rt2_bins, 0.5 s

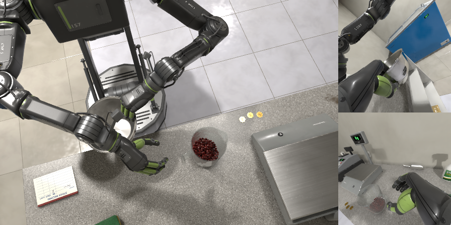R 631 123 224, -10 74 -67, 99 14 1, 42, tips 15 18 125, 21 75 125, 4 76 126, -13 76 121, -28 77 109. L 433 60 130, 17 -27 -95, -18 94 -29, 0, tips 16 -38 122, 19 -51 125, 5 -48 124, -12 -50 120, -27 -53 108. Camera 861 125 1086, -37 7 -93, 27 96 -4

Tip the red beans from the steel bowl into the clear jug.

0 128 128 128 128 128 128 142 128 128 128 128 128 128 128 128 128 128 128 128 128 128 128 200 104 86 111 135 176 255 128 128 128 128 128 128 128 128 128 128 128 128 128 128 128
